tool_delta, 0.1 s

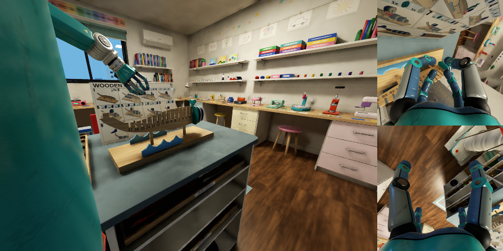R 353 -92 -64, 0 100 0, -62 0 78, 126, tips 0 -73 123, 72 0 123, 0 72 123, -72 0 123. L -212 18 616, 54 72 43, -19 -39 90, 25, tips 0 20 124, 19 0 123, 0 -19 123, -19 0 123. Base. Head 52 17. Camera 1087, 0 30 95, 100 0 0

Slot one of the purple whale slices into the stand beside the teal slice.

R500500500500500500500 L521506488495493520501i500500500m500500500r500500499 B500500500
